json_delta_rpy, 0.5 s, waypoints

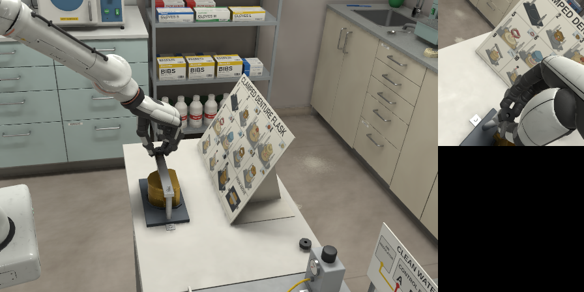R 547 161 125, -1 0 -100, 99 11 -1, 19, tips 21 47 176, 34 89 179, 8 86 177, -14 61 79, -31 60 72. Base. Camera 225 -909 824, 37 77 -52, 91 -40 6

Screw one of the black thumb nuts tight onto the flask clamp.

{"arm": {"position": {"x": 0.2, "y": 2.2, "z": 2.3}, "rotation": {"roll": -0.4, "pitch": -0.2, "yaw": -28.9}, "grip": 0.03, "thumb": {"thumb_x": 7.7, "thumb_y": 38.2, "thumb_z": -16.2}, "index": {"index_x": -4.8, "index_y": -24.9, "index_z": -9.0}, "middle": {"middle_x": -0.5, "middle_y": -16.0, "middle_z": -7.7}, "ring": {"ring_x": -0.2, "ring_y": 0.4, "ring_z": -0.4}, "little": {"little_x": 0.7, "little_y": -0.4, "little_z": 0.5}}, "base": {"forward": 0.1, "left": 0.2, "turn_left": 0.0}}
